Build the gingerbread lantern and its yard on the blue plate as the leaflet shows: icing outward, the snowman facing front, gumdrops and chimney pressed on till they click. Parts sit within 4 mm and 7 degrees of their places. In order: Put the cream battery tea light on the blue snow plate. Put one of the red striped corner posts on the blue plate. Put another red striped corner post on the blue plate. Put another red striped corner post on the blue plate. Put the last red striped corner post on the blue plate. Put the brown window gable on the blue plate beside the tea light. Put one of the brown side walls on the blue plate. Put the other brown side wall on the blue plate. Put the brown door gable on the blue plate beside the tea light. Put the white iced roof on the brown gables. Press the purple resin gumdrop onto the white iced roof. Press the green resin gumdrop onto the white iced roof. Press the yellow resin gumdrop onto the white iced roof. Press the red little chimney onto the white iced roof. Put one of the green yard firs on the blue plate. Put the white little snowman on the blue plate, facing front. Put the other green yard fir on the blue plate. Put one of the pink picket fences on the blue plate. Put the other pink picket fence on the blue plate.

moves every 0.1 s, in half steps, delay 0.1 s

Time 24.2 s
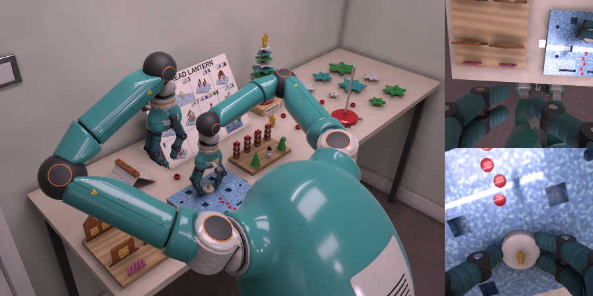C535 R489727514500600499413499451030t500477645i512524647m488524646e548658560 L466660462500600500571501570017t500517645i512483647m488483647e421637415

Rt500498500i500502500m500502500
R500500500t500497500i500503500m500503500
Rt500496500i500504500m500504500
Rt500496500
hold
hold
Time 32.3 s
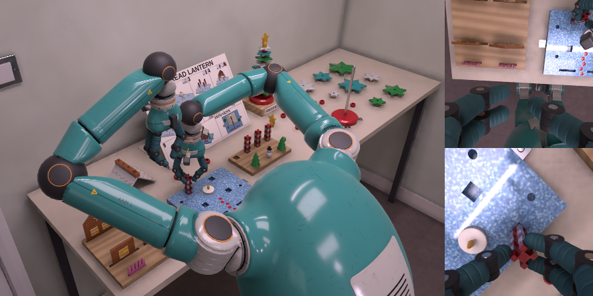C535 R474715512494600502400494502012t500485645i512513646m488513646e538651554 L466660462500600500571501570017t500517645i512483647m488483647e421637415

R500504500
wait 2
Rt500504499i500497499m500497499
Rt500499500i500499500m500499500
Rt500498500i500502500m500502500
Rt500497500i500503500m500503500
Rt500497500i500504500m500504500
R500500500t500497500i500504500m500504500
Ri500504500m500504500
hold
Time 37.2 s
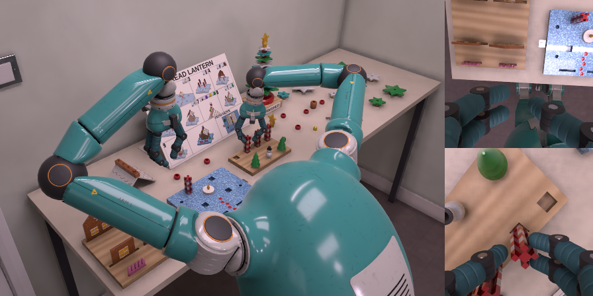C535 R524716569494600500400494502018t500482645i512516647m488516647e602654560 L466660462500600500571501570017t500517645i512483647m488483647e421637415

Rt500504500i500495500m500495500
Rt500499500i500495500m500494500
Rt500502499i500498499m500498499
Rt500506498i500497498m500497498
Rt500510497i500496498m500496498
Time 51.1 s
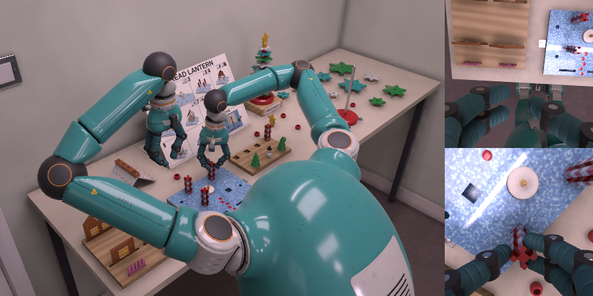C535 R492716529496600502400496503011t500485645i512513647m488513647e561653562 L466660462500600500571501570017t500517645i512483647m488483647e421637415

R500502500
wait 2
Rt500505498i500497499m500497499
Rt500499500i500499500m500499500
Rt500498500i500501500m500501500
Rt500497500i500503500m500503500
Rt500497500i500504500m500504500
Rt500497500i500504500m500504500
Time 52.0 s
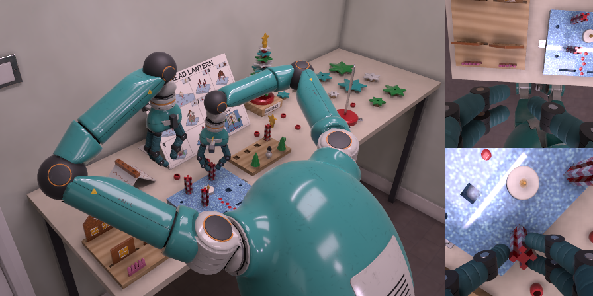C535 R492716529496600502400496503016t500482646i512515647m488515647e561653562 L466660462500600500571501570017t500517645i512483647m488483647e421637415

Ri500503500m500503500
Ri500502500
R500498500
R500494500i500501500
R500480500
R502460502
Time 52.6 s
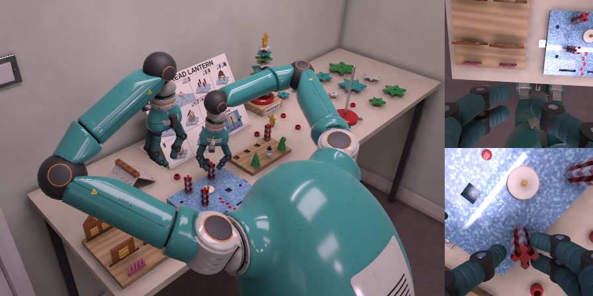C535 R493715529496600501400496503023t500479646i512519647m488519647e561652562 L466660462500600500571501570017t500517645i512483647m488483647e421637415

R516454517t500498500i500503500m500503500
R538462545e556482503
R557476566t500498500e581490506
R567488576e589500504
R567496578500498500500e588506500
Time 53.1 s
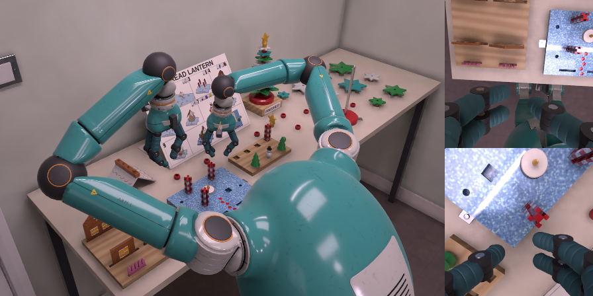C535 R501706539495600501400495504027t500477646i512522647m488522647e577649563 L466660462500600500571500570017t500517645i512483647m488483647e421637415

R568496580e591506495
R567496578e584506491
R567496578e577508488
R567496578500500500500e568504484
R568496580
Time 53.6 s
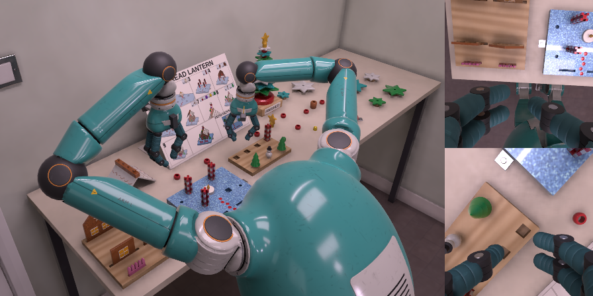C535 R520705560495600501400495503028t500477646i512522647m488522647e599650560 L466660462500600500571500570017t500517645i512483647m488483647e421637415

R565496578
R568496580
R567498578
R565498576500500502500
R554508562
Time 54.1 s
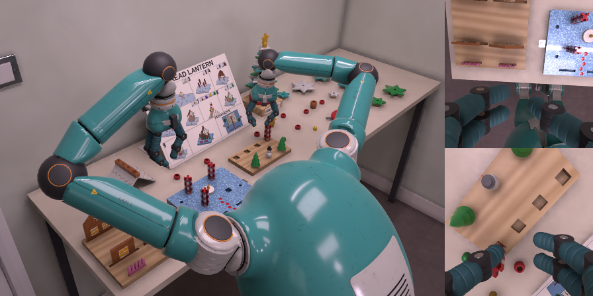C535 R538704581494600500400494503028t500477646i512522647m488522647e612652556 L466660462500600500571500570017t500517645i512483647m488483647e421637415

R532526538
R513530516
R503516505
R500504500
hold
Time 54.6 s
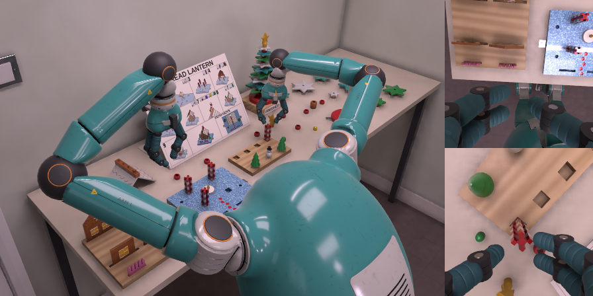C535 R544709588494600500400494503028t500477646i512522647m488522647e614653555 L466660462500600500571501570017t500517645i512483647m488483647e421637415

hold
R500516500
R500532498
R500536498
R500530500
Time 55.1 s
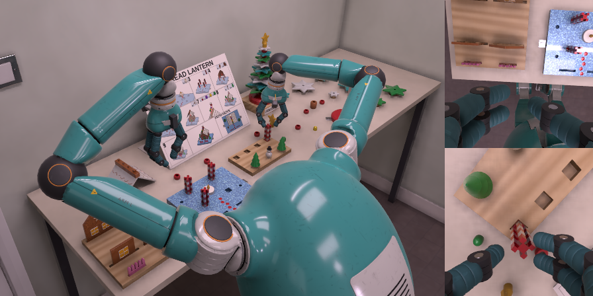C535 R544714588494600500400494503028t500477646i512522647m488522647e614653555 L466660462500600500571501570017t500517645i512483647m488483647e421637415

R500520500
hold
hold
Rt500505500i500495500m500495500
Ri500494500
Rt500505500m500494500
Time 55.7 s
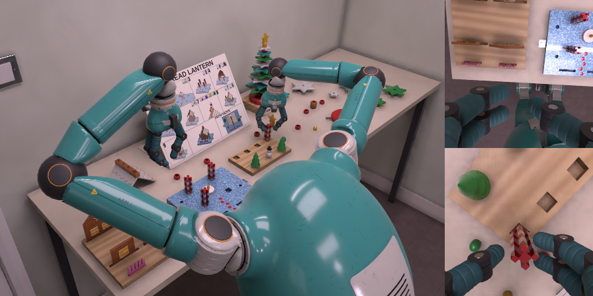C535 R544717588494600500400494503026t500478646i512521647m488521647e614654555 L466660462500600500571501570017t500517645i512483647m488483647e421637415

Rt500505500i500494500m500494500
Rt500505500i500494500m500494500
Rt500505500i500494500m500494500
Rt500502499i500498499m500498499
Rt500505497i500496498m500496498
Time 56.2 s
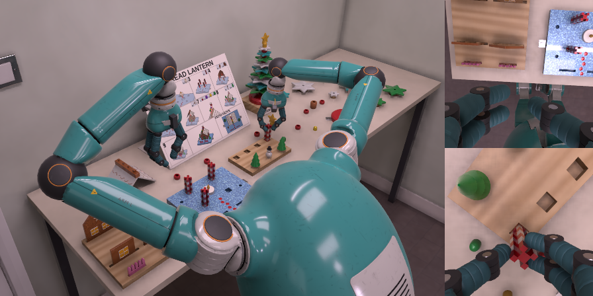C535 R544716588494600500400494503013t500484646i512514648m488514648e614654555 L466660462500600500571501570017t500517645i512483647m488483647e421637415

Rt500509496i500494497m500494497
Rt500510496i500493497m500493497
hold
R500496500
R500474500
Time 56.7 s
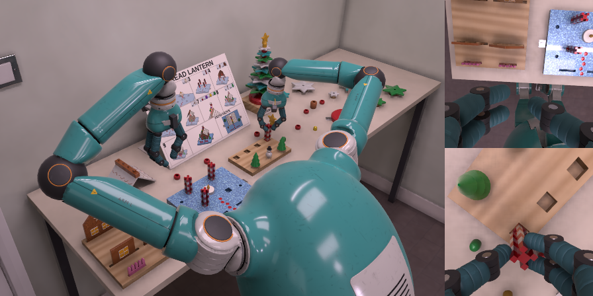C535 R544716588494600500400494503012t500485645i512513647m488513647e614654555 L466660462500600500571501570017t500517645i512483647m488483647e421637415

R498446498
R490424484
R482418461
R468438435
R458462417e484484503
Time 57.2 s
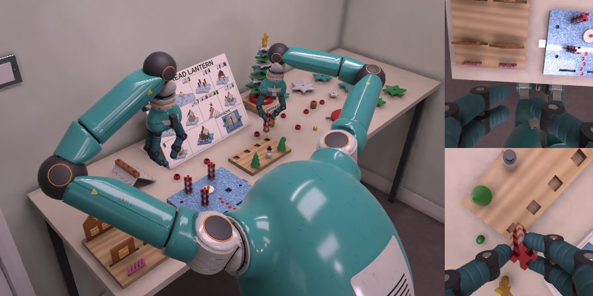C535 R540699580493600500400493503012t500485645i512513647m488513647e613651555 L466660462500600500571501570017t500517645i512483647m488483647e421637415

R452484406
R451496402
R451502400500498500500
R451500402
R449500402
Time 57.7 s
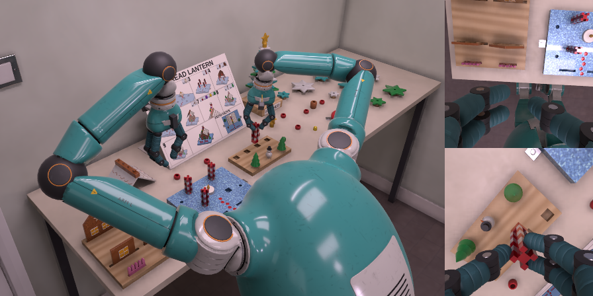C535 R528697557494600501400494502012t500485645i512513647m488513647e607649557 L466660462500600499571501570017t500517645i512483647m488483647e421637415

R449500402
R451500402e427482513
R451500402e422478510
R452502404498502502500e415480505
R454510405e408484501
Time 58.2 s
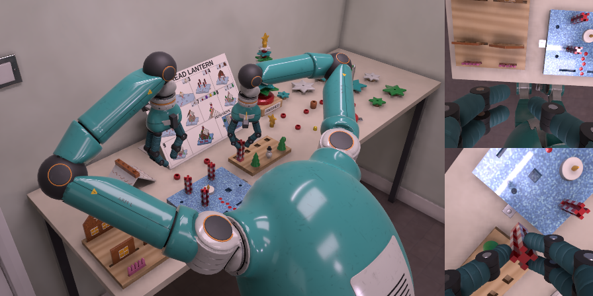C535 R514697528493600502400493502012t500485645i512513647m488513647e584644561 L466660462500600500571501570017t500517645i512483647m488483647e421637415

R461530420
R469550441
R483558467
R493552485
R499532496
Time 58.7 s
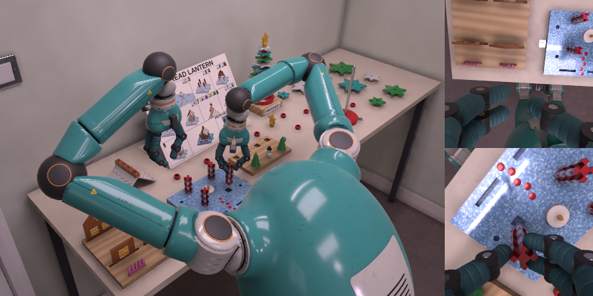C535 R507709515493600502400493503012t500485645i512513646m488513647e568647562 L466660462500600500571501570017t500517645i512483647m488483647e421637415

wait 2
R500500500
hold
R498504500500500498500
R498508500
R498510500500500498500
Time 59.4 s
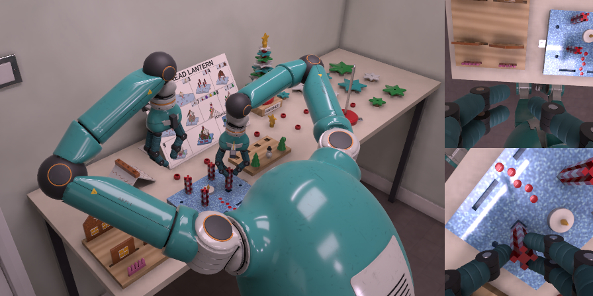C535 R506711515493600501400493503012t500485645i512513646m488513647e567648562 L466660462500600500571501570017t500517645i512483647m488483647e421637415

R500510500
R500510500
R500510500
R500510500
R500508500
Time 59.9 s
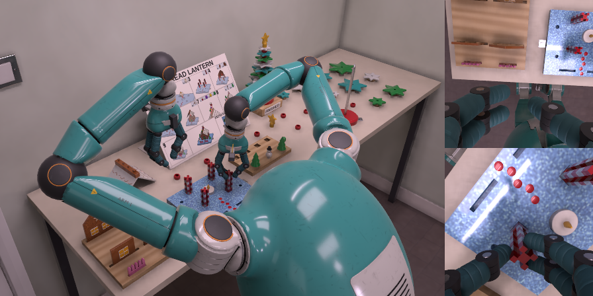C535 R506714515494600501400494503012t500485645i512513646m488513647e566649562 L466660462500600500571501570017t500517645i512483647m488483647e421637415

R500508500
R500510500
R500510500
R500508500
R500506500
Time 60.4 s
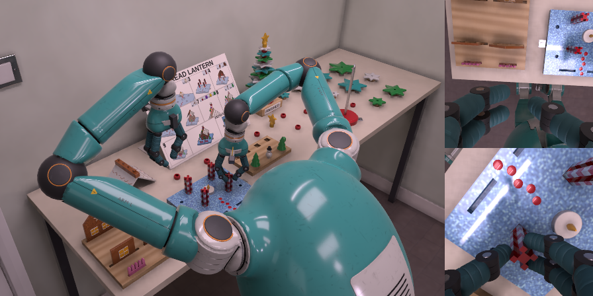C535 R506716515494600501400494503012t500485645i512513646m488513647e566650563 L466660462500600500571501570017t500517645i512483647m488483647e421637415

hold
hold
Rt500505498i500497499m500497499 L482512502500486500500e498500480
R500500500t500499500i500499500m500499500 L462524504498468500500e498496460
R500496500t500498500i500501500m500501500e502492498 L444536505498452500500e498494443
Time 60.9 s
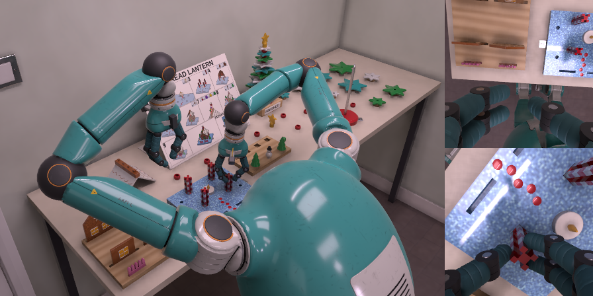C535 R506716515494600501400494503012t500485645i512513647m488514647e566651563 L463661463500600499566501575017t500517645i512483647m488483647e421636411

R500490502t500497500i500503500m500503500 L432544508498444502500e500494441
R500472502t500497500i500504500m500504500 L428548507498440502500e496506452
R507454505t500497500i500504500m500504500 L426548505498436502500e493516465
R533456520t500498500i500503500m500503500 L424550506498436500500e490524473
R560468535500498498500i500502500 L426550507498438500500e492522479
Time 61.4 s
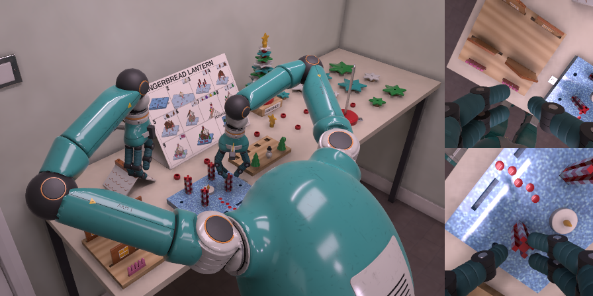C535 R508709516494600501400494503021t500480646i512518647m488518647e571646562 L445673464500600496518504598017t500517645i512483647m488483647e420639400

R579488547 L426550509498438500500
R586502552500498498500i500501500 L426548507498436500500
R589512553501498496500 L426548507498436500500
R589512553 L426550507496438501500
R586510552500498498500 L428548507498440498500
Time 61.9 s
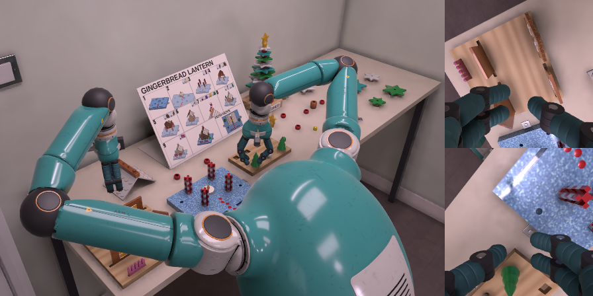C535 R529708528496600501400496501023t500479646i512519647m488519647e603649559 L425687466503600495460506591017t500517645i512483647m488483647e418645397

R589510553500498498500 L432550506498444498500
R589510553501498496500 L454550503498462500500
R589510553501498496500 L478548501500480502500
R589510553e589512428 L492528502e501502496
R589510553502498498500 L498510500500498500500
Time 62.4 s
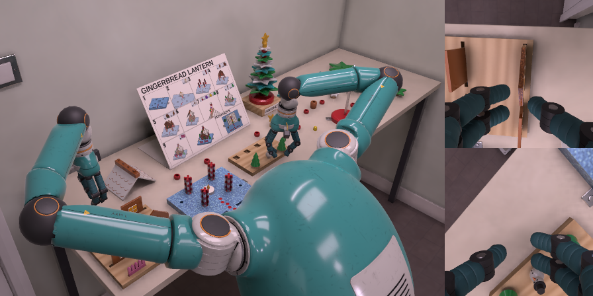C535 R553711543497600500400497499023t500479646i512519647m488519647e632651541 L413700467506600494430508571017t500517645i512484647m488484647e416649396

R587510554502496498500
R589510553
R589510553501498496500
R584510550501498496500e534506446
R570508541e522508461
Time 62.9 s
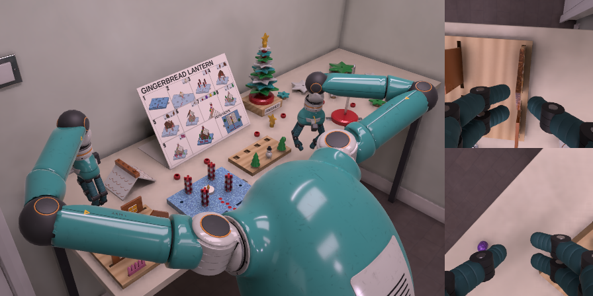C535 R577714556499600500400499497023t500479645i512519647m488519647e646653523 L413700467506600494430508571017t500517645i512484647m488484647e416649397

R552506532500498498500e515506474
R528504517
hold
R500500500
hold
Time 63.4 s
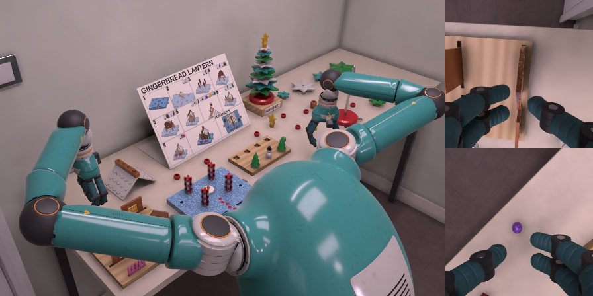C535 R586715562500600500400500496023t500479645i512519647m488519647e648654520 L413700467506600494430508571017t500517645i512484647m488484647e416649397

L500502500
L499518496
L501534494500502500500
L501542496
L500542498
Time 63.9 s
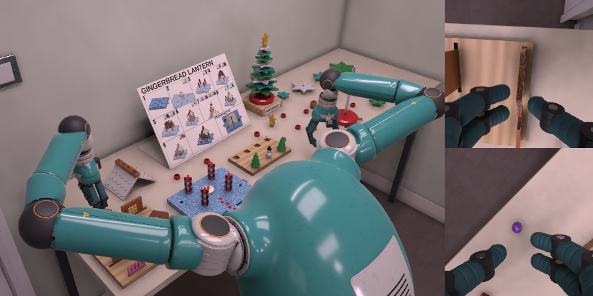C535 R586715562500600500400500496023t500479646i512519647m488519647e648654520 L413706466506600494431508572017t500517645i512484647m488484647e416651395

L498538500
L500532500
L500520500
hold
hold
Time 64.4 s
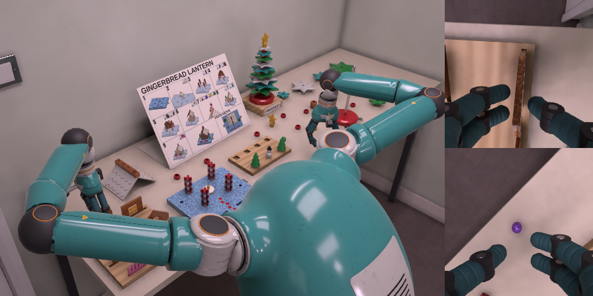C535 R586715562500600500400500496023t500479646i512519647m488519647e648654520 L413713466506600494431508572017t500517645i512484647m488484647e415653395

Lt500496500i500504500m500504500
Lt500495500i500505500m500505500
Lt500495500i500505500m500505500
Lt500495500i500505500m500505500
Lt500495500i500505500m500505500
Lt500495500i500505500m500505500
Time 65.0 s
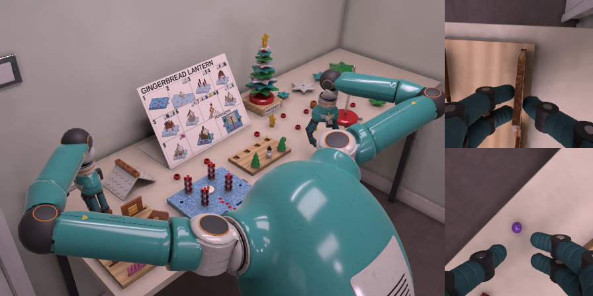C535 R586715562500600500400500496023t500479646i512519647m488519647e648654520 L413713466506600494431508572005t500511645i512489647m488489647e415653395

Lt500499499i500502499m500501499
Lt500494496i500505497m500505497
Lt500487493i500510495m500510495
Lt500484492i500512494m500512494
Lm500512495
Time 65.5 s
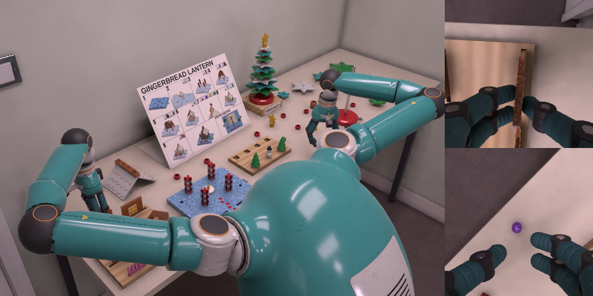C535 R586715562500600500400500496023t500479646i512519647m488519647e648654520 L413713466506600494431508572001t500510645i512491646m488491646e415653395

L502496500
L502474500i500511495
L502448502
L505420505500508500500
L514410509500518500500e508468517
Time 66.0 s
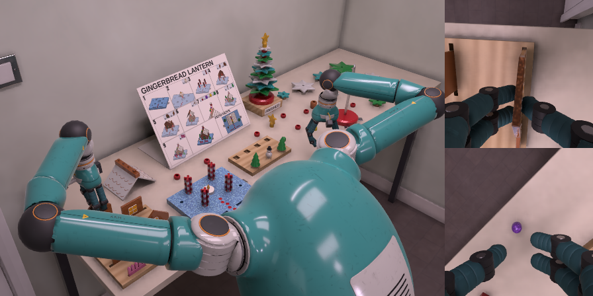C535 R586715562500600500400500496023t500479646i512519647m488519647e648654520 L414703466506600494432508573001t500509645i512491646m488491646e416650396

L529418521500536500500e508466529
L543442530498552500500
L548468537498562500500
L548488537500562502500
L548496535500562500500
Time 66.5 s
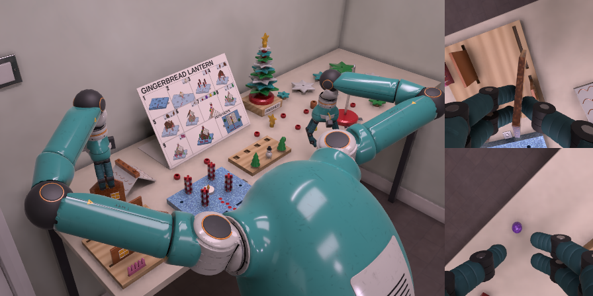C535 R586715562500600500400500496023t500479646i512519647m488519647e648654520 L424689474502600492472508596001t500509645i512491646m488491646e417645406

L548496535500562500500
L548496535500562500500
L550498537500562500500e509490543
L550498535500560500500e509494543
L548496535502562500500e509498545
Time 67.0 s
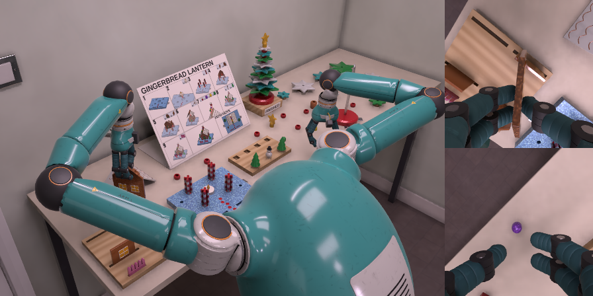C535 R586715562500600500400500496023t500479646i512519647m488519647e648654520 L435689483498600492524508597001t500509645i512491646m488491646e418644415

L548496535502562498500e509502545
L548496537500562498500e514496548
L548496535500562500500
L548496535500562500500
L548496535500560500500
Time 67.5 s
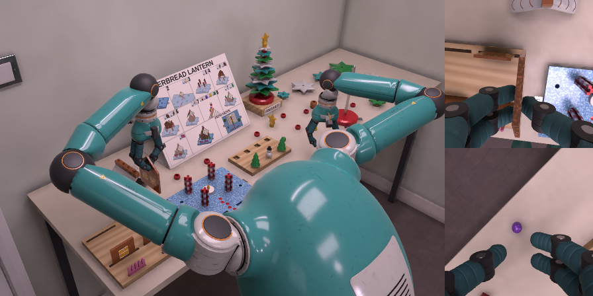C535 R586715562500600500400500496023t500479646i512519647m488519647e648654520 L450687493495600495577508563001t500509645i512491646m488491646e422644430

L548498535500560500500e521490541
L548496535502562500500e526478537
L548496535502562500500e524486538
L548496535500562500500e523498542
L548498535500562500500e523504542
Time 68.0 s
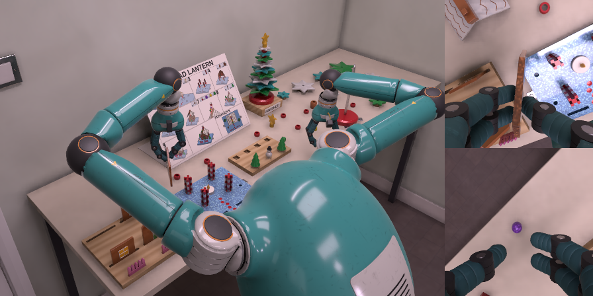C535 R586715562500600500400500496023t500479646i512519647m488519647e648654520 L462687503493600498599507511001t500509645i512491646m488491646e429641442

L546498535500562500500e525504542
L548496535500562500500
L548496535500562500500
L548496535500562500500
L548496535500562500500
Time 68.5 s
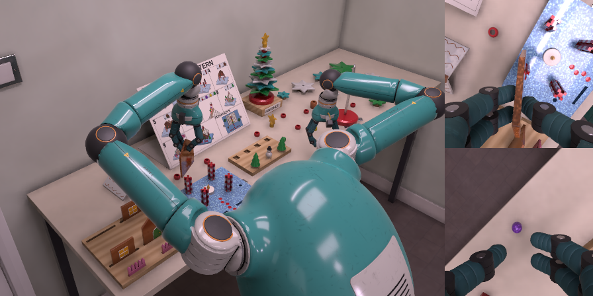C535 R586715562500600500400500496023t500479646i512519647m488519647e648654520 L475686513494600502589507456001t500509645i512491646m488491646e436643453

L545502531500560500500
L533518524500544500500
L517530515500524500500
L507524505500510500500
hold
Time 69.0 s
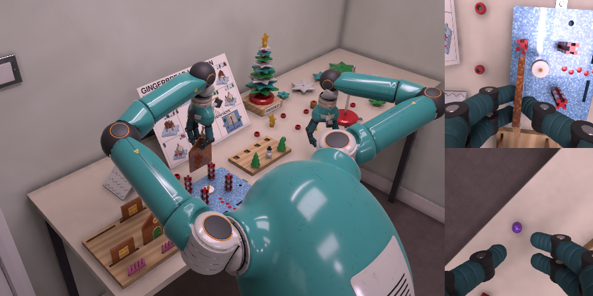C535 R586715562500600500400500496023t500479646i512519647m488519647e648654520 L483690518495600504570506428001t500509645i512491646m488491646e440646459

L500500500
hold
hold
L496502501
L495506503
L493508504502500500500
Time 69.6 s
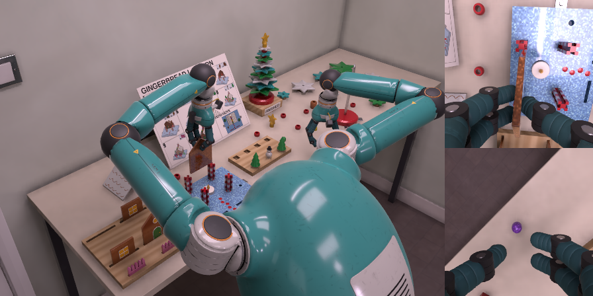C535 R586715562500600500400500496023t500479646i512519647m488519647e648654520 L482690518495600504570507429001t500509645i512491646m488491646e440647459

L495508503
L496508501
L498510500
L500512500
L500510500
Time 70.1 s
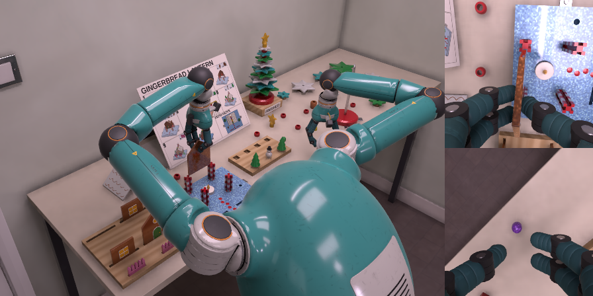C535 R586715562500600500400500496023t500479646i512519647m488519647e648654520 L481693519495600505570507429001t500509645i512491646m488491646e439648459

L500510500
L500510500
L500512500
L500512500
hold
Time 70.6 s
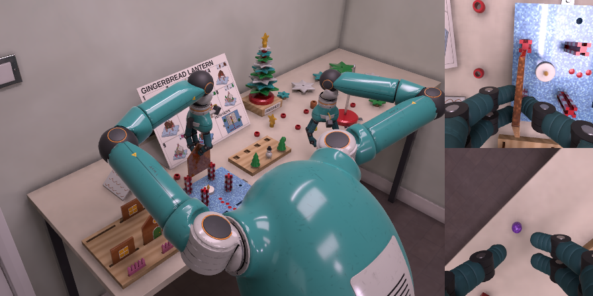C535 R586715562500600500400500496023t500479646i512519647m488519647e648654520 L481696519495600505570507429001t500509645i512491646m488491646e438649459

hold
hold
L502514500
L500528500
L500536500
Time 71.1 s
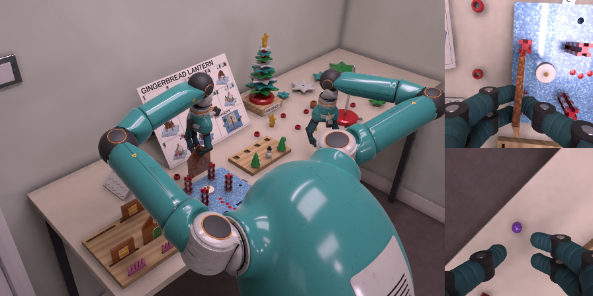C535 R586715562500600500400500496023t500479646i512519647m488519647e648654520 L481699519495600505570507429001t500509645i512491646m488491646e438651459

L500536500e498510502
L500534500
L500530498
L500524500
L500516500
